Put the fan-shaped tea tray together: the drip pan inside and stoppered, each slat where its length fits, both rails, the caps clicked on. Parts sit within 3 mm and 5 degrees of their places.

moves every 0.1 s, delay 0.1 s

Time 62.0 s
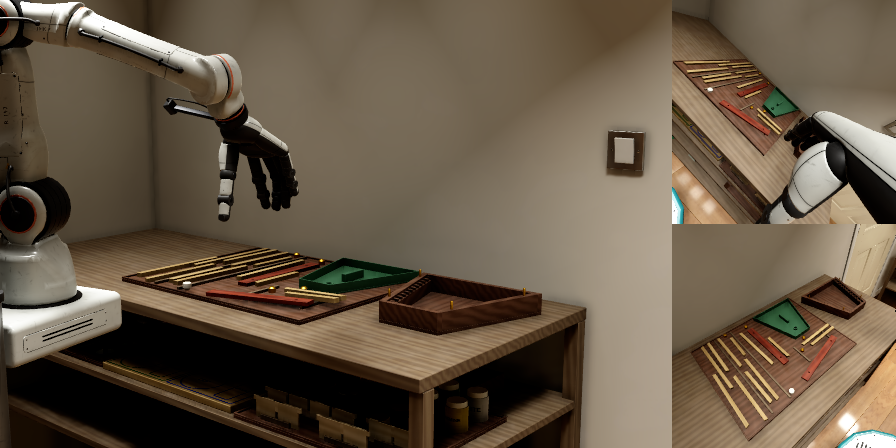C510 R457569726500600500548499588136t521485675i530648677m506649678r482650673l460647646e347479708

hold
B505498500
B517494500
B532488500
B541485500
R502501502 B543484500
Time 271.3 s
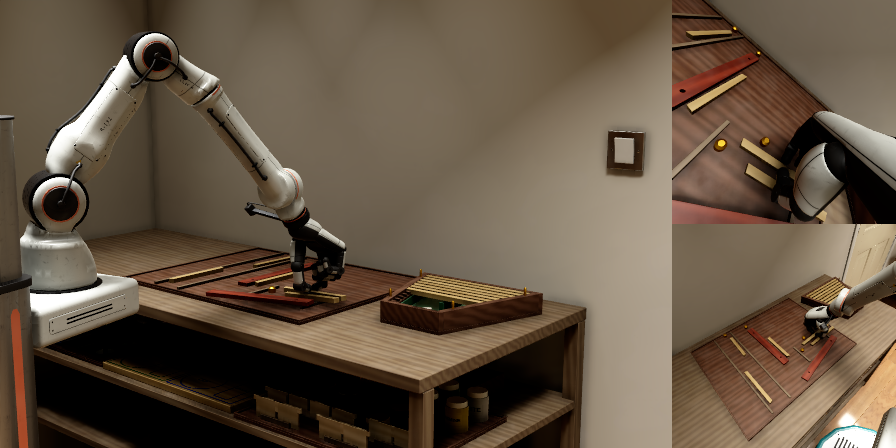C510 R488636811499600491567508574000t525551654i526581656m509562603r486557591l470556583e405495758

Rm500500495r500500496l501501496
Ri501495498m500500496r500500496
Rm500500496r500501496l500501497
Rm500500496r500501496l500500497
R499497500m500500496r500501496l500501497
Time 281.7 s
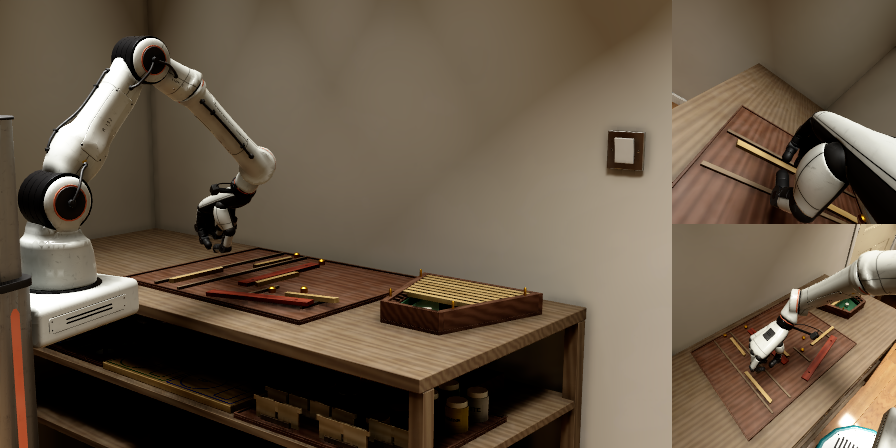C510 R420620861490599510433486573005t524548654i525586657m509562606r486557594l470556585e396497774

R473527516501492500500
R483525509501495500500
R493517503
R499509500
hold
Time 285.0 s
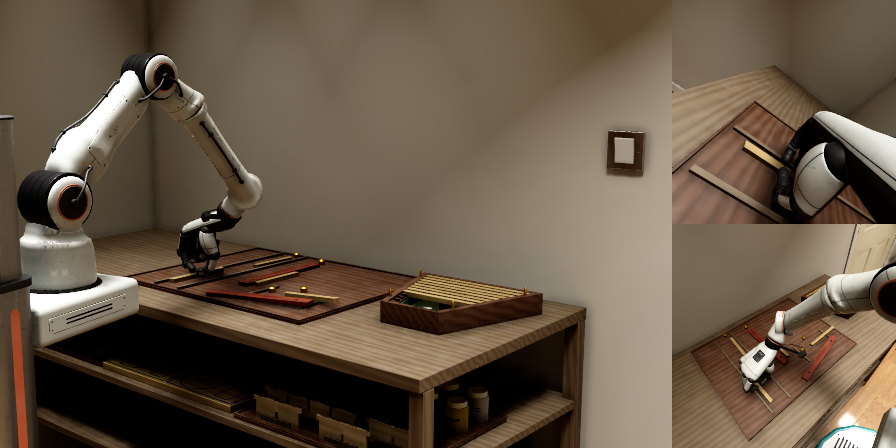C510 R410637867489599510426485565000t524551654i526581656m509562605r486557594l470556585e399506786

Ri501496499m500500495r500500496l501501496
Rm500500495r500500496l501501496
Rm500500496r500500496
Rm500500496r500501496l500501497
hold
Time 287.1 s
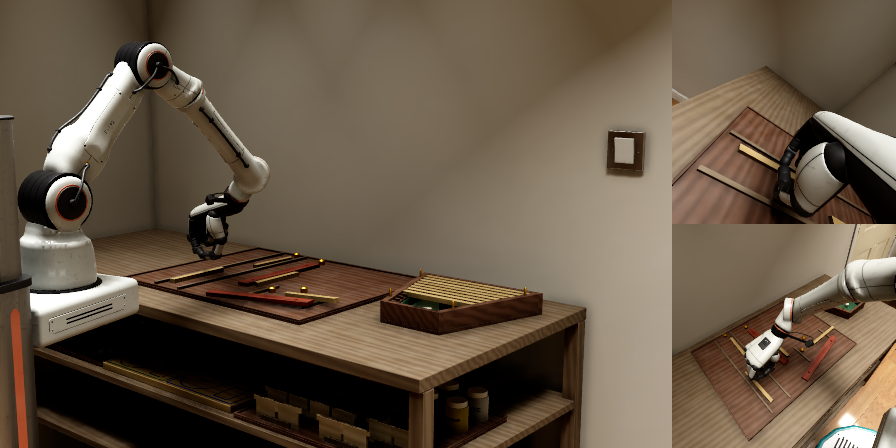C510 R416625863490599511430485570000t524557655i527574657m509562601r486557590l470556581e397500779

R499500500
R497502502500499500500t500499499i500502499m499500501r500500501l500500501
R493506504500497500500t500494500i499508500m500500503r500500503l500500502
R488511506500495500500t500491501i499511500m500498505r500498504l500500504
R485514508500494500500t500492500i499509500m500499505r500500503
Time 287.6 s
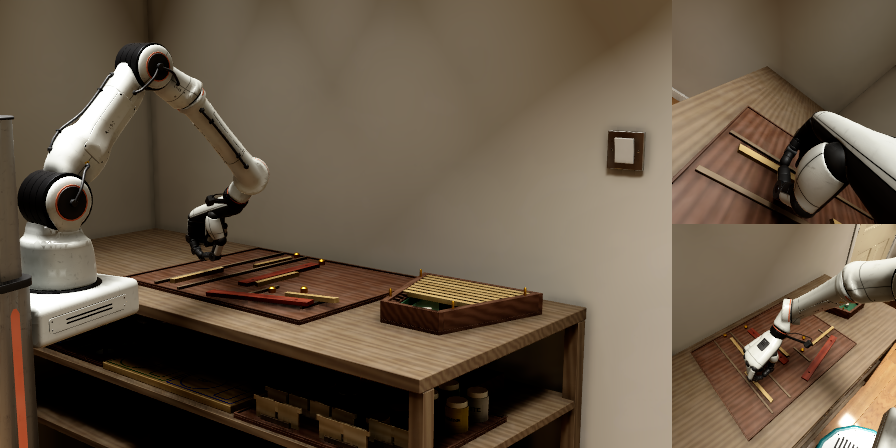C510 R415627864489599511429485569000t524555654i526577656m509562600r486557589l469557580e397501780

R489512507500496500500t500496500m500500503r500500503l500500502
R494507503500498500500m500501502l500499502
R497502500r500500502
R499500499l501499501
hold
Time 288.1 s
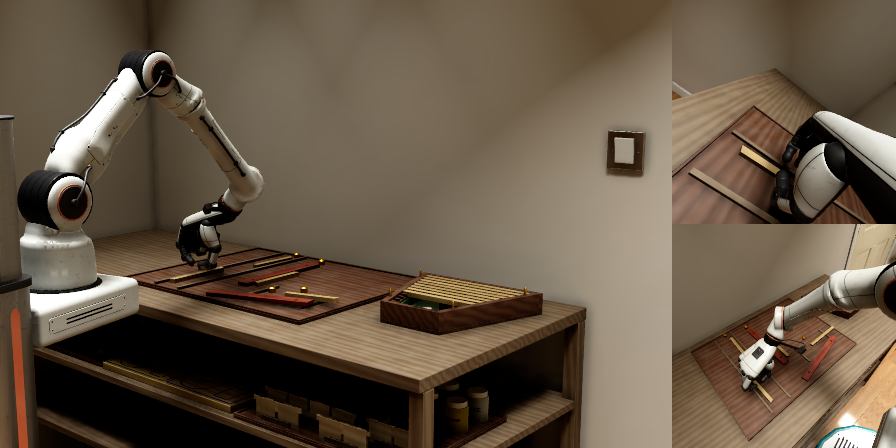C510 R410632867489599509425485564005t524547655i525586656m509561605r486557593l469556584e398505785

hold
hold
R500505500
R499510500
R499510500501499499500
R500506499501499499500
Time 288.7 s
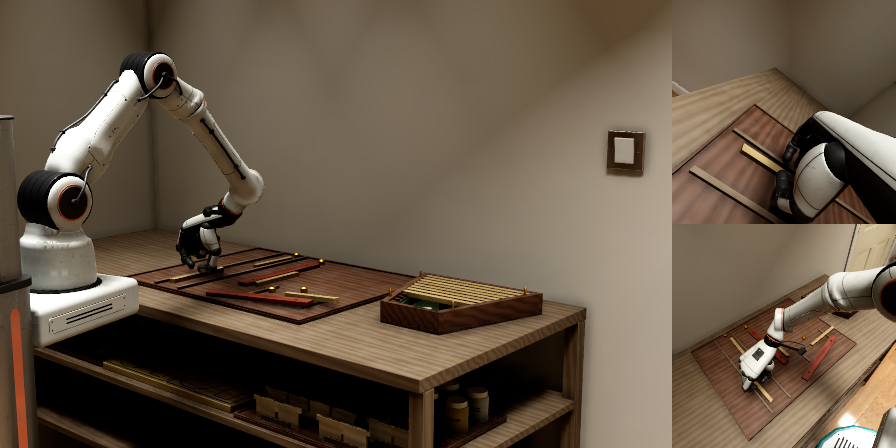C510 R410634867488599509425485564005t524547655i525586656m509561605r486557594l470556584e398506786

hold
hold
hold
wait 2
Rt500505500i500496500
hold
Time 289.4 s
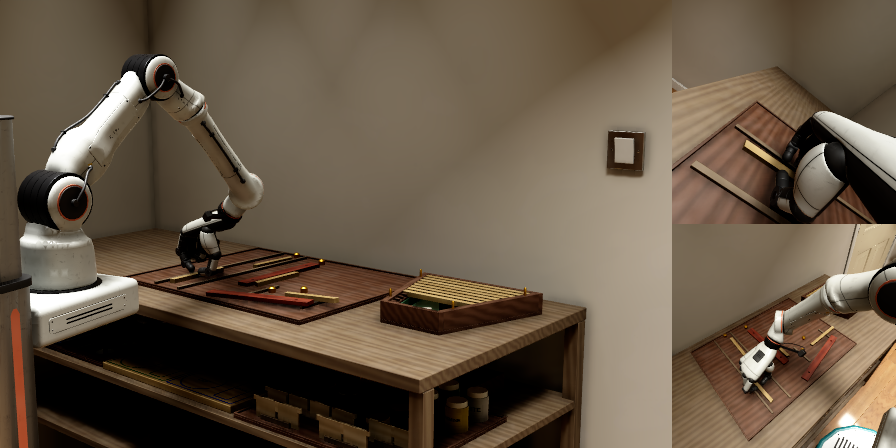C510 R410637867489599510424485563005t524547655i525586656m509561605r486557594l470556584e399507786

Ri500496500
Rt500503500i500496500
Rt500503500i500496500
Rt500503500i500496500
Rt500501499i500498499r500500499
Rt501503497i501496497m500500496r500501496l500500497
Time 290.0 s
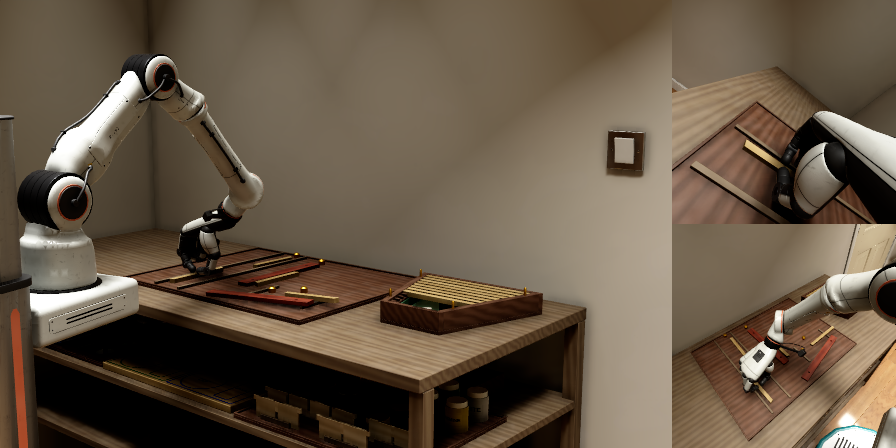C510 R410636867489599510424485563000t524553656i526581658m509561605r486557594l470556584e399507786

Rt501504497i501495497m500499495r500500496l501500496
Rt501505497r500500496l501501496
Rm500500495r500500496l501501496
Rm500500495r500500496
Ri500498499m500500496r500501496l500501497
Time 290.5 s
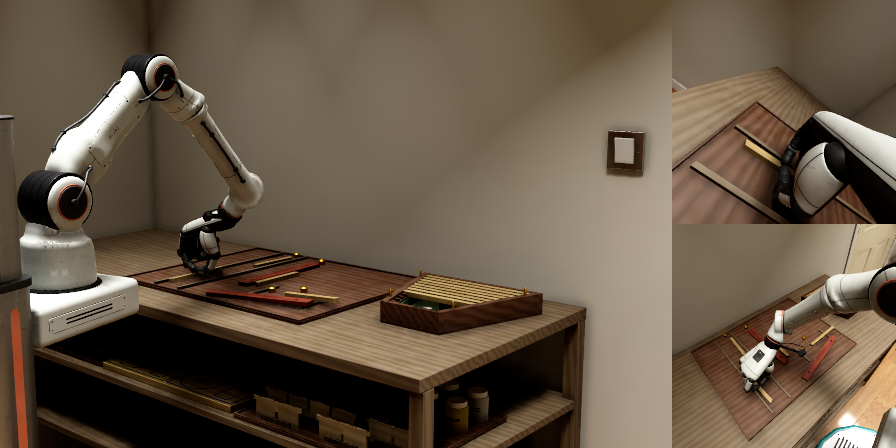C510 R410636867489599510424485563000t525555653i526577655m510561599r486557588l470556580e399507786

Rt500502500i500498500m500500496r499501496l500501497
Rm500500496r499501496l500501497
R500497499t499502502i500498502m499501511r500499509l500498508
R500494499m499501512
R500494499t500499501i500501501r500500509
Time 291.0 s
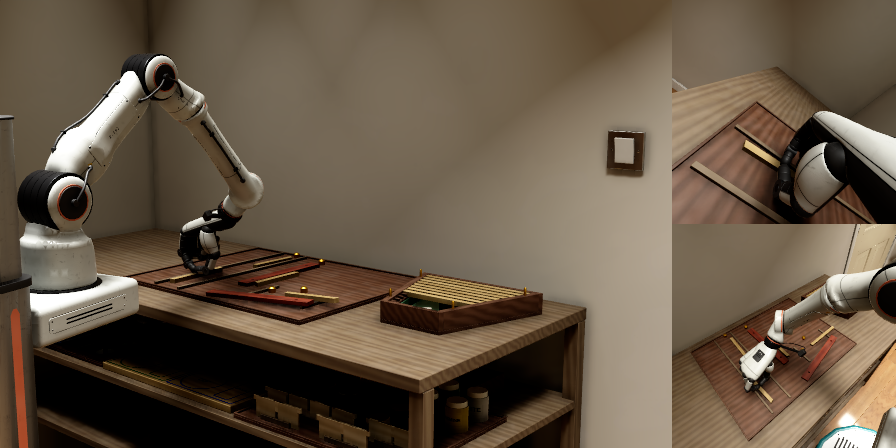C510 R410636867489599510424485563000t524557654i526576657m509560600r486556589l470556580e399506786

Rt500502499i500497498m500501502r499501501l501500501
Rm500500497r500501497l501501497
Rt501505498i501494498m500500495r500500496
Rt501502499i501497499m500500495r500500496l501501496
Ri500498499m500500495r500500496l500500497
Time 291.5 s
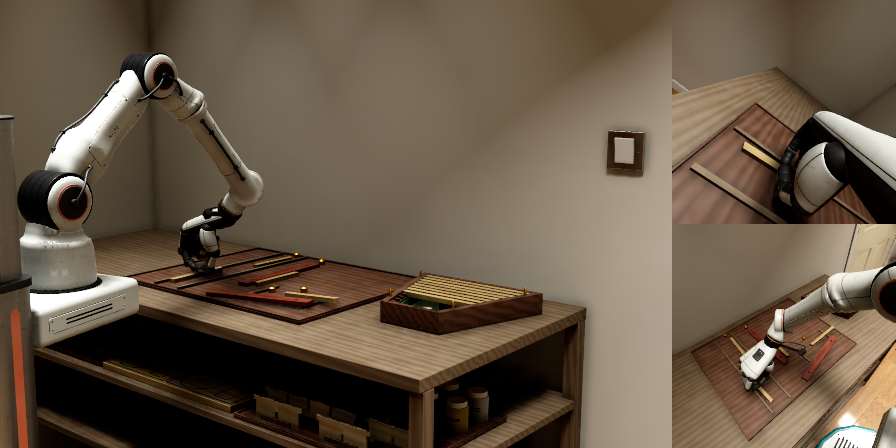C510 R410635867489599510424485563000t524557654i527574657m509562601r486557590l470556581e398506786

Rt500502499m500500496r500501496l500500497
Rt500502499i500499499l500501498
hold
R499497499t500500499i500500499m500500501r499501500l501500500
R499495500500499500500t500496500i500505500m500500503r500500503l500499502
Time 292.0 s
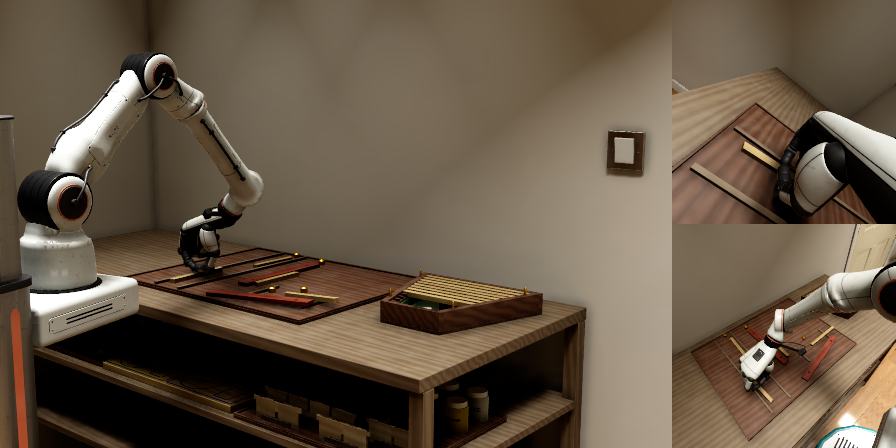C510 R410635867489599510424485563000t524557654i527575657m509562596r486558586l470557578e398506786

R499493500t500491500i499510500m500501505r500501505
R499493500500499500500t500491501i499510501m499502505r500501505l500499502
R499495500m500500503r500500503l500500502
Rt500498500m500500503r500499502l500500502
R500499499i499501500r500499502l501500502
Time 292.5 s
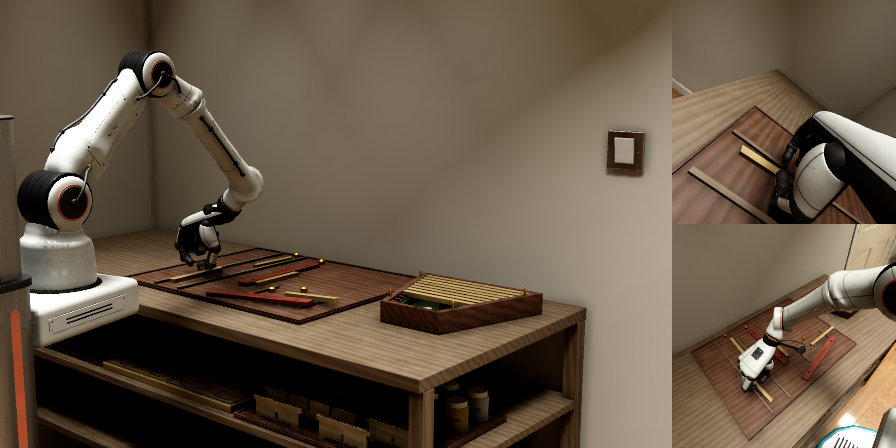C510 R410632868489599510423485562005t524548655i526586657m509563602r486558591l469556581e397505785

Rm500500502l501500502
Rm500499502r500499502l501500502
Rl500500502
Rl500499502
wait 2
R499503499
R499508499499499501500
R499510499
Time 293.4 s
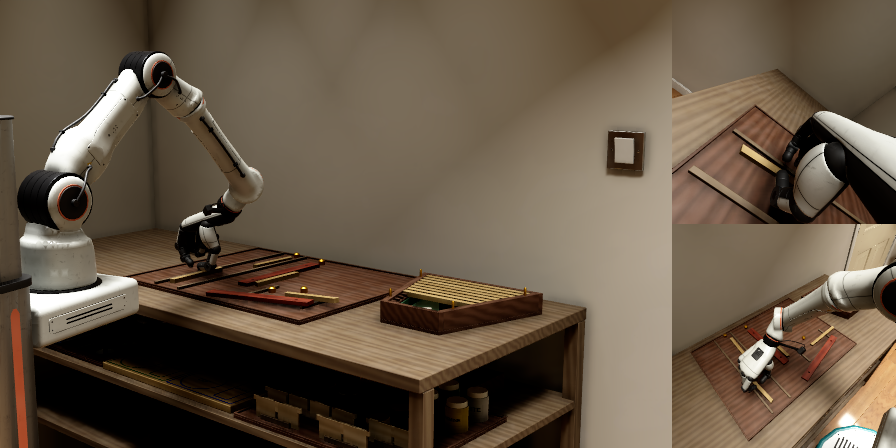C510 R409634867489599509423485562005t524547654i525587657m509562606r486557594l469555585e398505785

R500507500
R499504499
hold
hold
hold
hold
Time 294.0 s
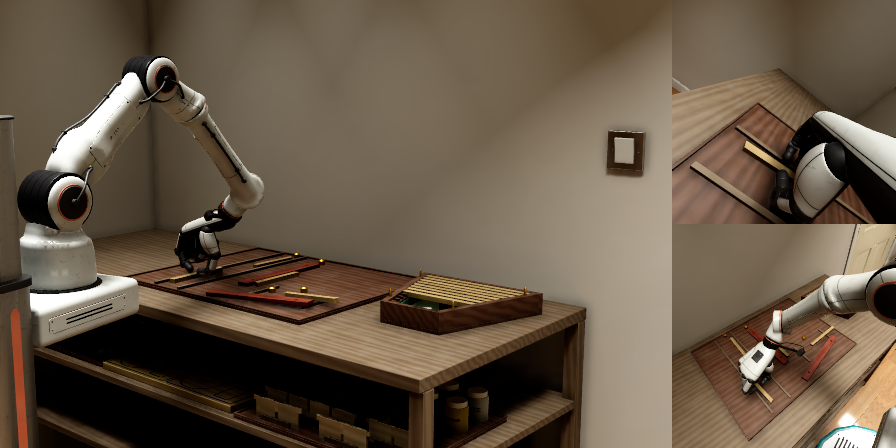C510 R409637868488599509423485562005t524547654i525587657m509562606r486557594l469555585e399508787

Rt500503500i500497499
Rt500505500i501495499
R500499499i501495500
Rt500503500i500496500
Rt500502500i500496500
Rt500503500i500496500
Rt500499499i500499499
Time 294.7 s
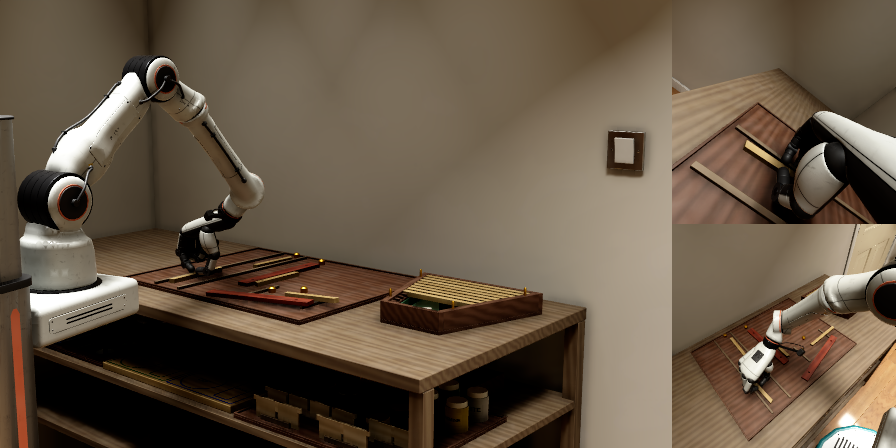C510 R409637867488599509423485562000t524552655i526581657m509561605r486557594l469555585e399507787

Rt501502498i501497498m500500498r500501497l501501498
Rt501504497i501495497m500499495r500500496l501501496
Ri501496498r500500496
Rm500500495r500500496l501501496
Rm500500495r500500496l501501496
Rr499500496
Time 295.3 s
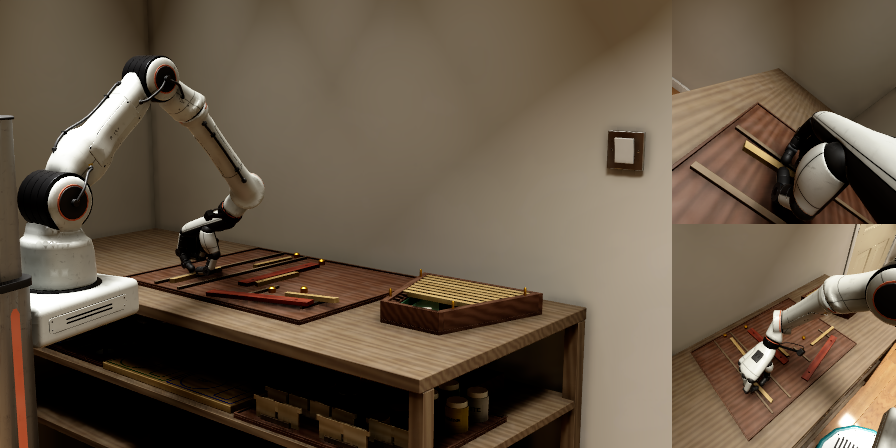C510 R409636868488599509423485562000t525552654i526580656m509561600r486557589l470556580e399507787

Rm500500496r499501496l500501497
Rm500500496r500501496l500501497
R500499499
R500495499m500501496r500501496l500501497
R501490499
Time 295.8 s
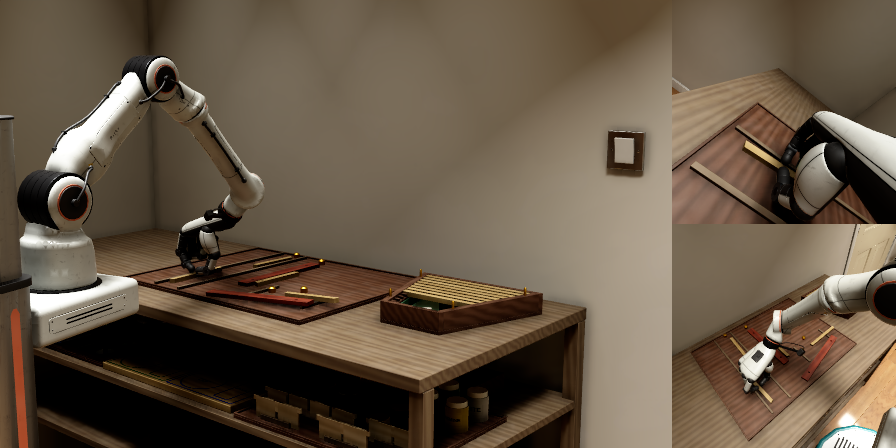C510 R409636867488599509423485562000t525553654i526579656m509561593r486558583l470558575e399507787

R505481496500502500500t500502500i500498500m500502498r499502498l500501498
R511475492500504500500t499499502i499500502m499500515r500499513l501496511
R513478490500504500500t499501502i500498502
R508489493t499502501i500497501r500499510
Rt500504501
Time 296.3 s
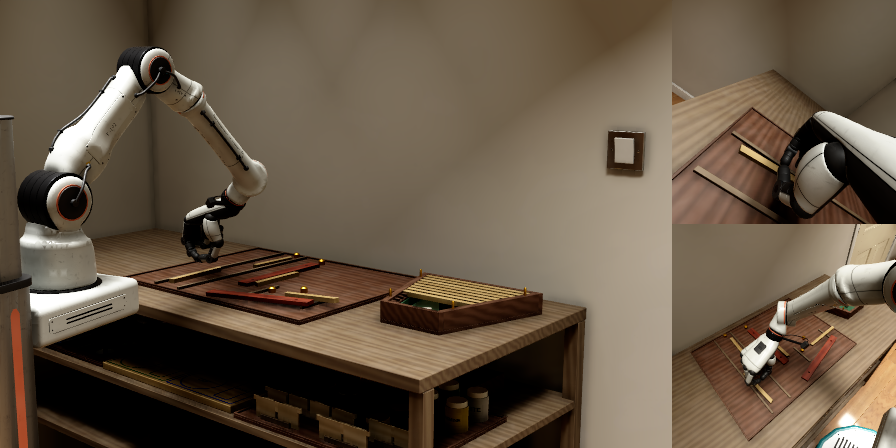C510 R413627865489599510426485565000t525556654i526577657m509561602r486557591l470555582e397502782

R499501500500500500500t500501500i500498499m500501500
Rt501502499i501497498m500500497r500501497l500501497
R500499499m500500495r500500496
R500499499t500502499m500500495r500500496l501501496
Ri500497499m500500496r500501496l501501497
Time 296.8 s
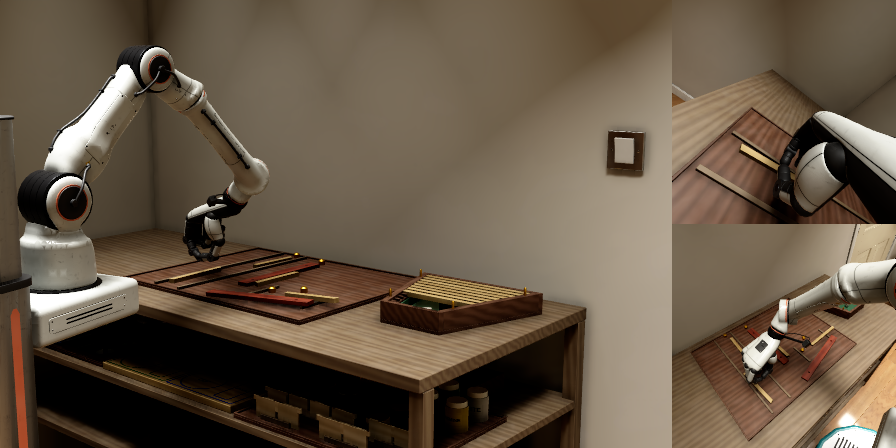C510 R414627864488599510426485566000t525557654i527575657m509562602r486558591l470556582e398502781

Rm500500497l500501497
Rr499501498
hold
Rr500500499
R498501500t500500499i500500499r500500501l501500501
R495503502500499500500t500495500i500506500m500500503r500500503l500500502
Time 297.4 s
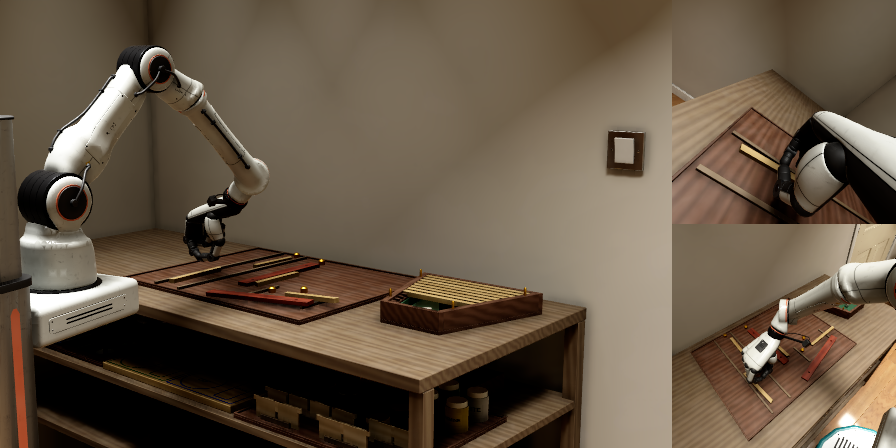C510 R414627864489599509426485566000t524557654i527575657m509562598r486558587l469557578e398502781

R491507504500497500500t500491501i499511500m500500507r500498505l501499506
R488511506500496500500t500491500i499510500m500500507r500498505l501498504
R490510506501497499500t500495500i499506500m500500503r500500503l501499504
R494506504501498499500i499502500m500500502r500501502
R497503501l500500501
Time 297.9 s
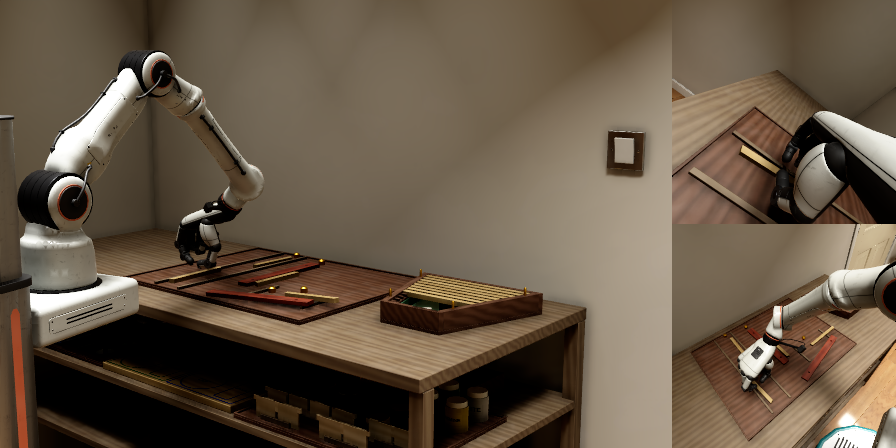C510 R409632868489599509423486562005t524548654i526586657m509562604r486557593l470555584e397505785

Rr500500501
hold
hold
hold
R500505499
R500510499500500501500
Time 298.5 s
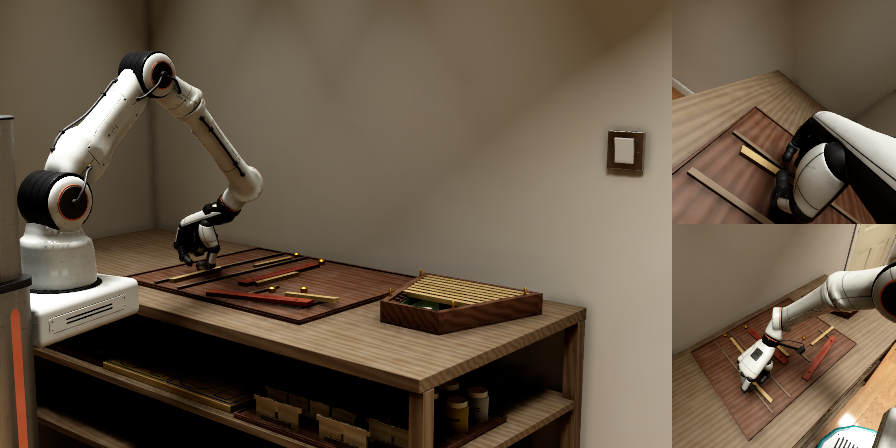C510 R409633868489599509422485561005t524547655i525586657m509562606r486557594l470555585e397505785

R499509499
R500506499
hold
hold
hold
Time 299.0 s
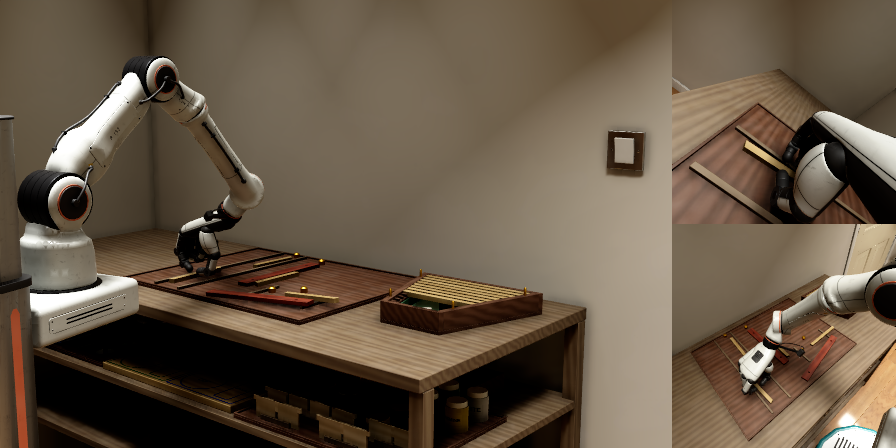C510 R409637868488599509423485561005t524547655i525586657m509562606r486557594l470555585e399508787

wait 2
Rt500505500i500496500
hold
Ri500496500
Rt500503500i500495500
Ri501495500
Rt500503500i501495500
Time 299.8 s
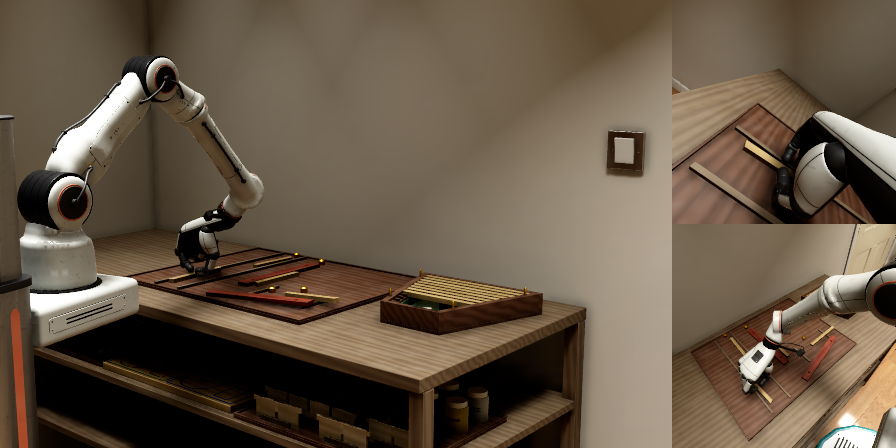C510 R409637868488599509423485561000t524553655i525582657m509562606r486557594l470555585e399507787

Rt500500499i500498498m500500499r500500499l500500499
Rt501503498i501496497m500500496r500500496l500501497
Rt501504497i501495497m500499495l501501496
Rt501505497m500500495r500500496l501501496
Rm500500495r500500496l501501496
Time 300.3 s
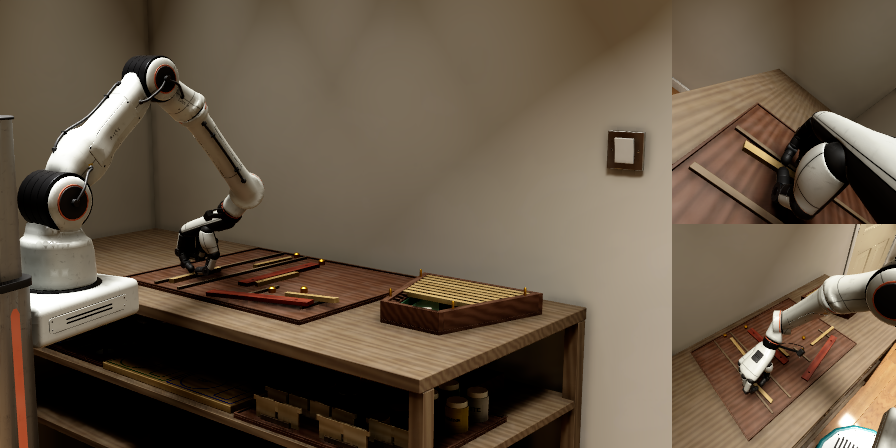C510 R409636868488599509423485561000t525552655i526580657m509561601r486557590l470556581e399507787

Rm500500495r500500496
Rm500500496r500501496l501501497
Rm500500496r500501496l500501497
Rm500500496r500501496l500501497
R499498499m500500496r499501496l500501497
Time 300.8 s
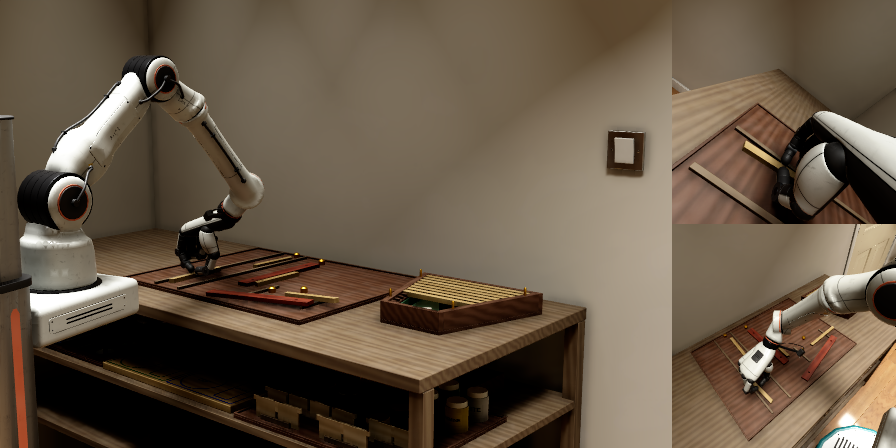C510 R409636868488599509423485562000t525552654i526580657m509561594r486558584l470558576e399507787

R499494499
R502486498t500504499i500496498m500502498r499502498l500501498
R507478495500502500500i500498499m500502498
R516473489500505500500t499498502i500500501m499500515r500498513l501496511
R519476486500506500500t499502502i500498502
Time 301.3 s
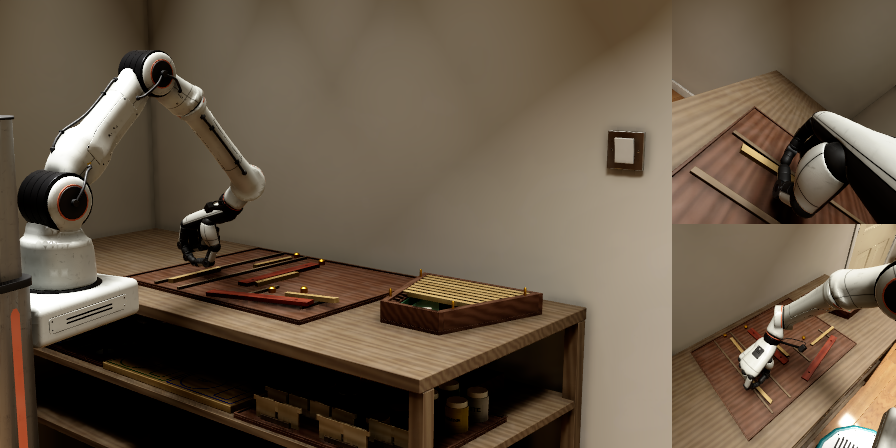C510 R410631867488599509423485562000t525557653i527576655m509563590r486560580l469559573e398505784

R512488491500504500500
Rt500500501i499500500
Rt501502499i501496498m500501500r500501500l500501500
Ri501496498m500500497r500501497l500501497
Rt501505497i501494497m500500495r500500496l501500496
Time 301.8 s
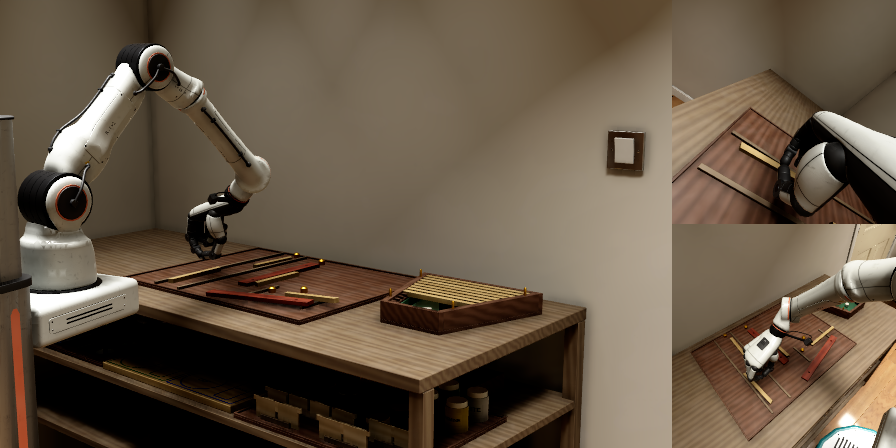C510 R415625863489599510427485567000t524557655i527575657m509562604r486557593l470556584e397501780

Rt500502499i500497499m500500495r500500496l501501496
Ri500498499m500500495r500500496l501501496
Rr500501497l500501497
Rm500500498r500501498
hold
R498501500t500500499i500500499m500500501l500500501
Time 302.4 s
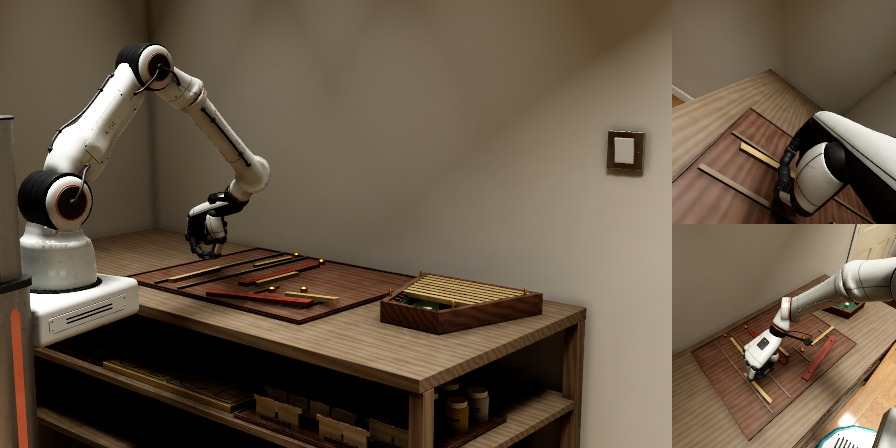C510 R415625863489599510427485567000t524557654i527575657m509562597r486558587l470557578e397501780

R494503502500499500500t500496500i500505500m500500503r500500503l500500502
R489508506500497500500t500491500i499510500m500498505r500498505l500500504
R484514510500496500500t500491500i499511500m499498505r500498505l500500504
R484515509500496500500t500494500i499507500m500500503r500500503
R489511505501497500500m500501503r500500502l500500502
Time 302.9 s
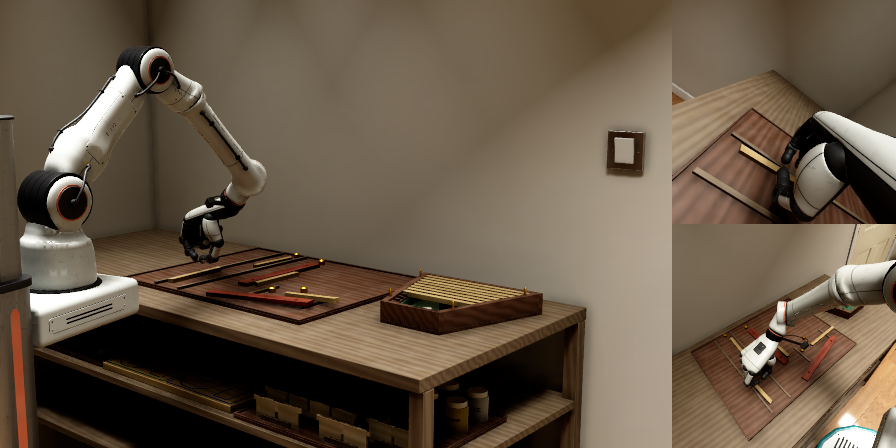C510 R412628866489599510425485565000t524551654i526582657m509561601r486557590l469557581e397503783

R495504502r500501502l501499501
R498501500m500501502l501499501
Rl501499501
hold
hold
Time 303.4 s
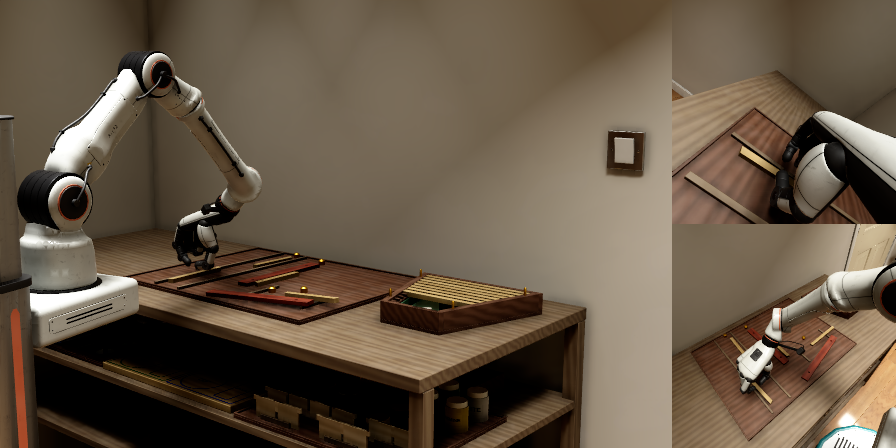C510 R408632868488599509423485562006t524547654i525587657m509561605r486557594l470556584e397505785

R500505500500500499500t500501500
R500510500
R500509499
R500505499
hold
R499501499
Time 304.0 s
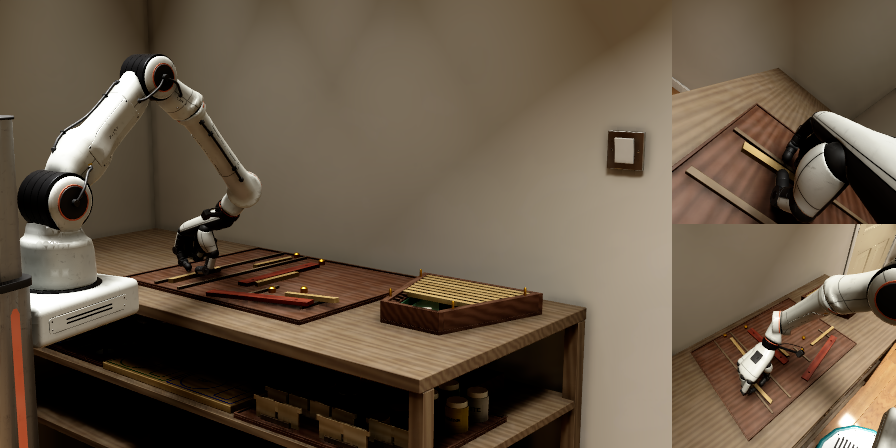C510 R408636868489599509423485562005t524548654i525587657m509562605r486557594l470556584e398507787

hold
hold
hold
Rt500504500i500496500
hold
Ri500496500
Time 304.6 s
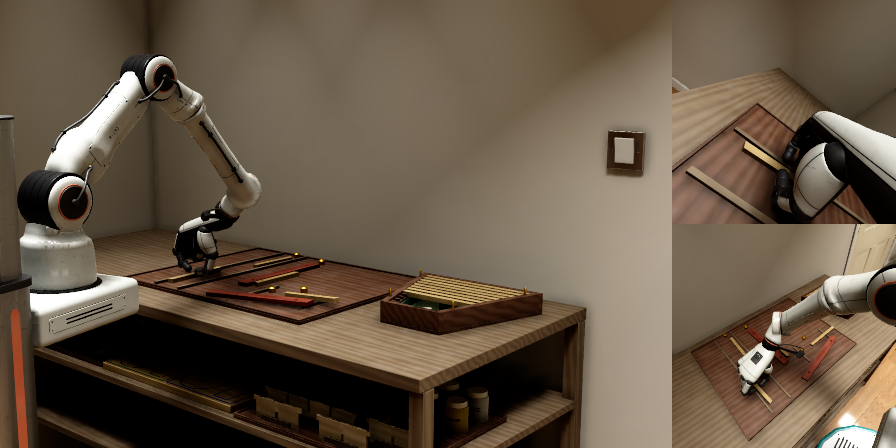C510 R408637868489599509423485562002t524550654i525585657m509562605r486557594l470556584e398507787

Rt500503500i500496500
Ri500496500
Rt500503500i501496500
R500500499t500499500i500499499
Rt501502498i501497497m500500498r500500498l500500498
Rt501504497i501496497m500499495r500500496l501500496
